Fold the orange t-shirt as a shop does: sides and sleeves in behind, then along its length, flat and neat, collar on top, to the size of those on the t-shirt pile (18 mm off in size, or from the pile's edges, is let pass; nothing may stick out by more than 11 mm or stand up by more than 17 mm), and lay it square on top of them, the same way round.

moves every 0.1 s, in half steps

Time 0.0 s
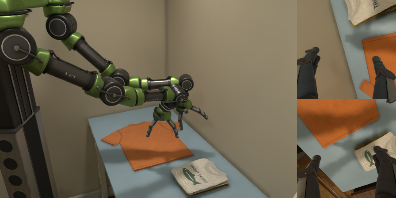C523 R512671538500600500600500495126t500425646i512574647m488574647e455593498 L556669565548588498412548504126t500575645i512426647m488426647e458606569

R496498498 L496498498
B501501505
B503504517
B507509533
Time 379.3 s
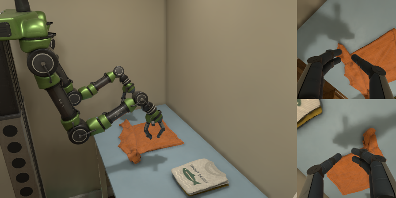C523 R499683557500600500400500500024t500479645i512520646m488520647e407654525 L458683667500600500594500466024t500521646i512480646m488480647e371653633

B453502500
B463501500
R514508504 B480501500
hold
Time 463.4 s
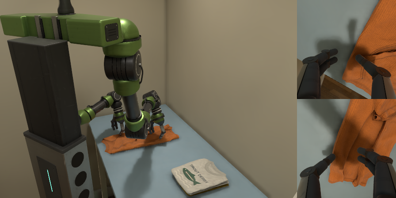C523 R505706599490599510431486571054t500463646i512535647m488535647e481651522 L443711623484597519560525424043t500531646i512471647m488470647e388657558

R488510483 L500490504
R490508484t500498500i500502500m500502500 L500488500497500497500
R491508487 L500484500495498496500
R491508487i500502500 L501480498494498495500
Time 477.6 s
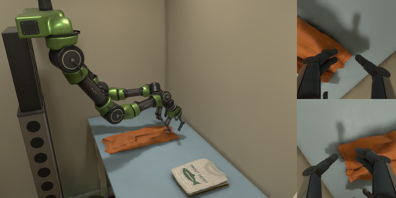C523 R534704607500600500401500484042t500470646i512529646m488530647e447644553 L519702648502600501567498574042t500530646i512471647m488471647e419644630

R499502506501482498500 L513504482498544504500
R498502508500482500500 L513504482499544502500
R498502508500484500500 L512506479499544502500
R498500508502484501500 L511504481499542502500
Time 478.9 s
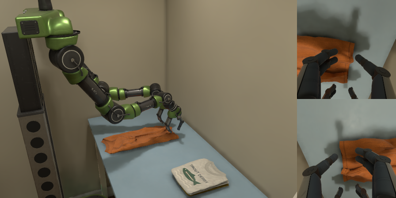C523 R535705610500600500406500465042t500470646i512529646m488530647e448644553 L523704642500600500594500535042t500530646i512471647m488471647e420644631

hold
hold
R497502501 L498500499i500501500
R496504500t500501500m500499500 L498504499t500498500
R493512501501502498500i500499500 L496512498t500499500
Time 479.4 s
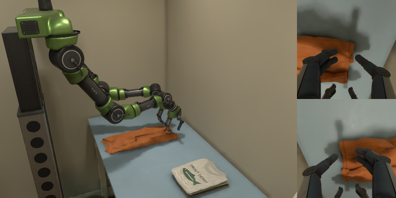C523 R534705610500600500406500465042t500470646i512529646m488529647e448644553 L524705642500600500594500535042t500530646i512471647m488471647e420644631

R491516500 L496518500
R491522500 L496522500502502501500
R493522501i500499500m500499500 L496524500m500501500
R493522501 L496524498
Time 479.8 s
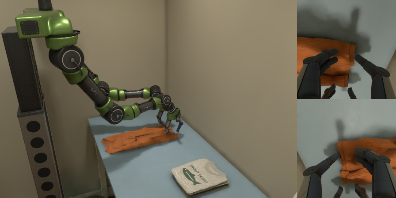C523 R533709610500600500406500466041t500471646i512529646m488529647e447644553 L523709642500600500594500534041t500529646i512471647m488471647e420644631

R494522499 L498522499500500500500
R495520497 L498520499
R496520498 L498520499
R496518498501500503500 L498518499499500502500
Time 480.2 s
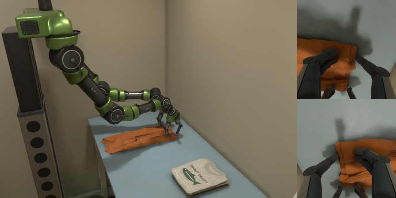C523 R533712610500600500406500466040t500471646i512528646m488528647e447644553 L523713642499600500594500534040t500529646i512471647m488472646e421643631

R498518499 L498516499
R498512499499500502500 L498512499
R498510499499500502500 L498508499
L498504499
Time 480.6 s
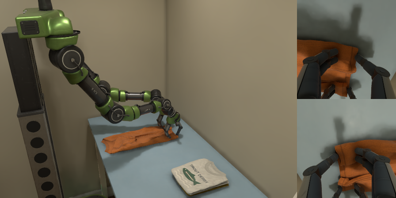C523 R533715610499600500406499466040t500471646i512528646m488528647e448644554 L523715642498600500594501534040t500529646i512471647m488472646e422643631

hold
Rm500500499
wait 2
Li500501500
R498502499499500502500 L498502499498500504500
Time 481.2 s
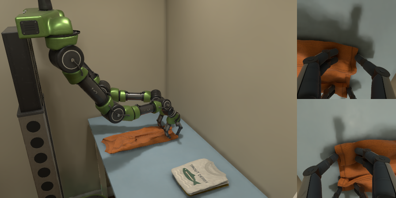C523 R533715610498600500406498466040t500471646i512528646m488528646e448643554 L523716642498600500594501534040t500529646i512472647m488472646e422642631

R500504500496500509500 L498504499495500511500
R500504500495500511500m500500501 L500506500494500513500
R500502500496500509500
R498502499i500500501
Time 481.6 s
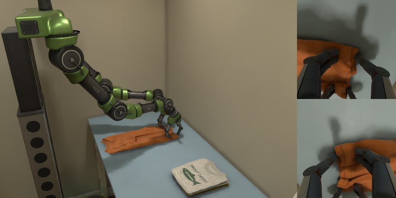C523 R533716611493600497406492466040t500471646i512528646m488528647e451641556 L523716642493600497594508534039t500528645i512472647m488472646e426640632

hold
R496504498t500503500i500498500m500498500 L494504499t500498500i500502500m500501500
R495504497t500509498i500494499m500493499 L492504498t500494499i500505499m500505499
R493504497t500516495i500488497m500488497 L490504498t500486496i500511497m500510497
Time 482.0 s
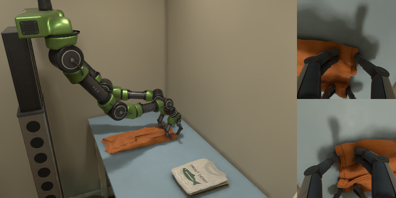C523 R532716610492600497406492466032t500476645i512526646m488525646e452641556 L523716642493600497594508534034t500525645i512475646m488474646e426640632

R491504496t500522492i500482495m500482495 L491504496t500479492i500517495m500517495
Rt500520492i500482495m500482495 L493502497t500477490i500519494m500519494
R493502497t500511496i500489497m500489497 L493500497t500486495i500513497m500513497
R493500497t500503501i500495500m500495500 L493500497t500494499m500508499
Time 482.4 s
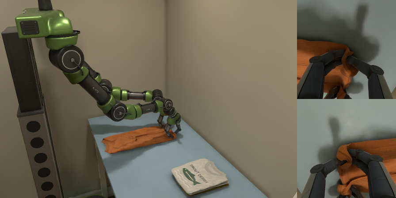C523 R532717610493600497406492466000t500494638i512510642m488510642e451642555 L522717642492600497594508534003t500508639i512488643m488488643e425641632

R492502498t500498503i500500501m500499501 L491502496t500499502i500504500m500504500
R490502498t500497503i500501501m500500501 L491504496m500504500
Rt500494503i500504502m500504502 L490504498t500499501i500503500m500502500
R491504496t500490505i500507504m500507504 Lt500497500i500504500m500503500
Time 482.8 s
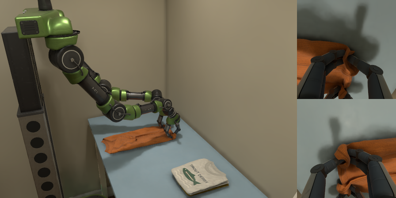C523 R531716610493600497406492466003t500490642i512510643m488510644e450642555 L521717641493600497594508534004t500510641i512489644m488489643e424641631

R491504496t500490505i500508504m500508504 L492504498
R491504496t500496502i500504502m500504502 L490504498t500490496i500508497m500508498
R489506495t500506498i500497499m500496499 Lt500489496i500508497
Rt500514494i500490496m500489496 L491506496t500484492i500513494m500513495
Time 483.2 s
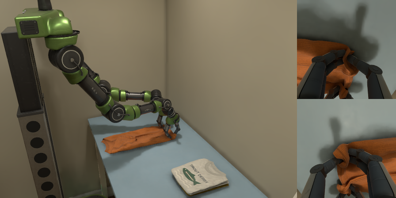C523 R530716610493600498406493466005t500489643i512511644m488511645e449643554 L520716641493600497594508534002t500509642i512490644m488490644e423642631

Rt500520490i500485494m500485494 Lt500484492
R495502497t500519489i500485494m500485493 Lt500482491i500515494m500515494
Rt500518490i500486494m500485493 L494504499t500482490i500516493
R496504498i500486494 Lt500481490
Lm500515493
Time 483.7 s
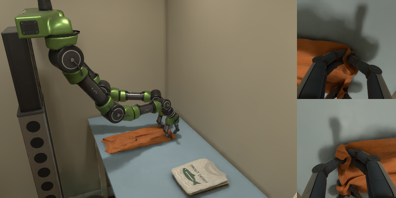C523 R529716609493600497406492466000t500494641i512507643m488507643e448643554 L520716641493600497594508534000t500508641i512491644m488491644e423642631

Rm500486494
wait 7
R495502496 L494504499
R494498495 L492500498
R488488492501498498500i500486494 L486490496501498498500
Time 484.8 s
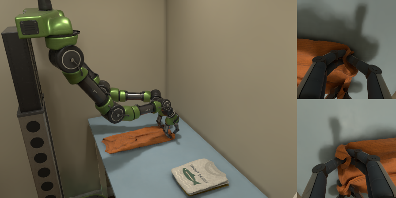C523 R529716609493600497406492466000t500494641i512507643m488507643e448643554 L519716641493600497594508534000t500508641i512491644m488491644e422643631

R484478492502498496500 L480478495
R480468491m500486493 L477466494502498496500
R476462489502500496500 L475460493502500496500
R475462488500500496500 L475460493503500495500
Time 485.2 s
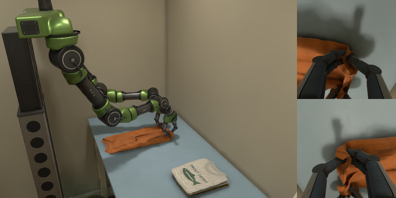C523 R526712608495600498406494465000t500494641i512507643m488507643e444647551 L516712640494600498594506535000t500507641i512491644m488491644e417646630

R474464490500500496500 L473462492
R472466489502500496500 L471464491502500496500
R470466488502500496500 L469464490502500496500
R469468486502500496500 L466466489502500496500
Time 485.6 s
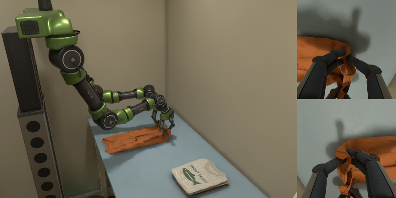C523 R521705606497600499406497465000t500494641i512507643m488507643e438649547 L511705638497600499594503535000t500507641i512491644m488491644e410649630

R466468487502500496500 L464466488
R466470487502500496500 L464470488502500496500
R466472487 L466472489
R474478490 L471478491
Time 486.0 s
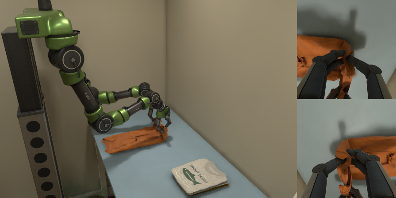C523 R517701604499600500406499465000t500494641i512507643m488507643e433652544 L506701637499600500594501535000t500507641i512491644m488491644e404652629

R482486492501500498500 L478484494
R489492495
L495496497
hold
hold
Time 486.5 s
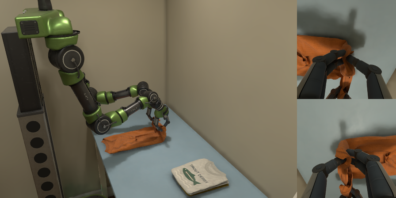C523 R514699603500600500406500465000t500494641i512507643m488507643e431653542 L504699636499600500594501535000t500507641i512491644m488491644e401652629

hold
R495494497 L495494497501500498500
R488488497 L488488497
R479478493500500496500 L477478492501500494500
R472468489501500494500 L466468487502500492500
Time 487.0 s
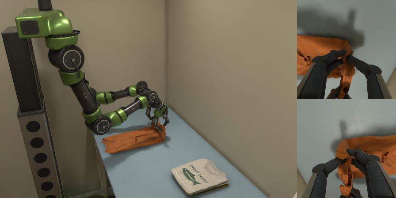C523 R513698603500600500406500465000t500494641i512507643m488507643e430653542 L503698636500600500594500535000t500507641i512491644m488491644e400653628

R463460485502500492500 L459458483502500490500
R459454483503500493500 L453454483504500491500i500516493
R457454484504500491500 L453454483504500491500
R457454484504502491500 L453454483504500491500m500516493
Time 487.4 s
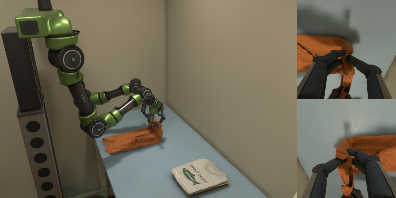C523 R507691600506600502406506465000t500494641i512507643m488507643e424655538 L495690633506600502594494535000t500507641i512491645m488491644e391655628

R455458483504502491500 L454456481504500491500i500516492
R456458482504500491500 L453458483504500491500
R456458482502500490500 L453458483505500489500
R455460483503500488500 L456460482503500488500
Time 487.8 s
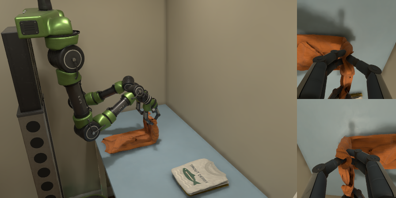C523 R500684598511599504407512466000t500494641i512507643m488507643e417657533 L488683630512599504593487534000t500507641i512491645m488491644e383657627

R455462483503500488500 L455460483503500488500
R457464484505500489500 L455462483503500488500
R459466483505500489500 L457466484505500489500
R461470484505500489500 L463470485505500489500
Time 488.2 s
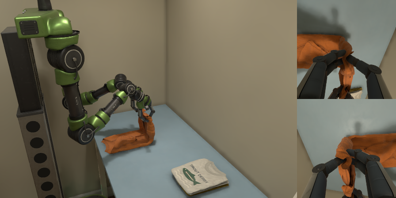C523 R493677595518598507408519467000t500494641i512507643m488507643e411657527 L480676628519598506592480534000t500507641i512491645m488491644e374657628

R470476488 L470478488504500491500
R479484493501500494500 L479484493
R488490497 L489490495
R495496497501500498500
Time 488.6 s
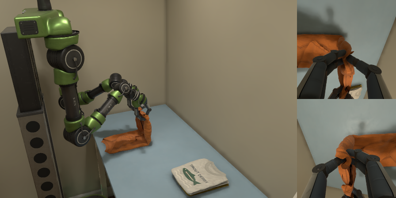C523 R489674594523597508409524467000t500494641i512507643m488507643e408657523 L477673626523597508591476533000t500507641i512491644m488491644e369657629

hold
hold
hold
hold
hold
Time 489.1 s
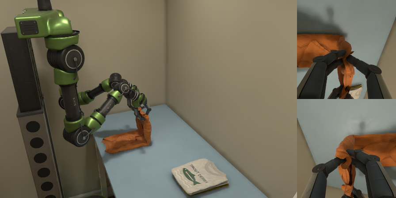C523 R488674594523597508409524467000t500494641i512507643m488507643e408657523 L476673626523597508591476533000t500507641i512491644m488491644e369657629

L500500500
R502500501 B499500500
L502500501501500498500 B498500500
R504498502 L504498502 B497500500
R505498503 L505498503 B496500500
